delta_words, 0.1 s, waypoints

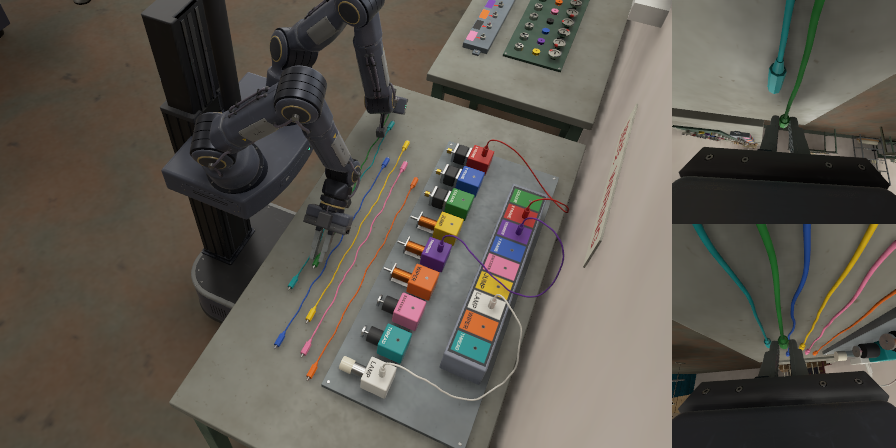R -45 1221 818, -28 67 -69, 92 -2 -39, 14. L 174 1224 1383, 25 67 70, -95 2 32, 14. Base. Camera 1262, 0 80 60, 100 0 0

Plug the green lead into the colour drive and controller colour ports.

R right 24 up 82 near 3 tipaway 6 cw 5 tipright 7 close 13 L right 18 up 84 near 17 tipnear 9 ccw 5 tipright 2 close 13 B500500500
